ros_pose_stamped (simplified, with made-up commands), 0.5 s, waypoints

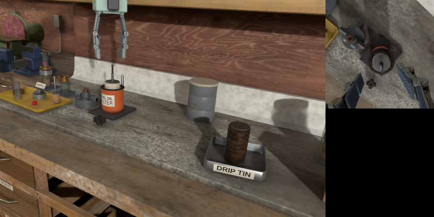R 554 352 206, 0 0 -100, 98 -18 0, 68. Base. Camera 197 -452 342, 55 76 -35, 82 -57 6
pose: {position: {x: 0.5543, y: 0.3523, z: 0.2065}, orientation: {x: 0.767, y: 0.642, z: 0.001, w: 0.001}}
gripper: {position: 0.0679}
base: {forward: 0.0000, left: 0.0000, turn_left: 0.000}

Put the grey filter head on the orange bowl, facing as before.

pose: {position: {x: 0.5146, y: 0.4222, z: 0.1745}, orientation: {x: 0.644, y: 0.765, z: 0.000, w: 0.001}}
gripper: {position: 0.0529}
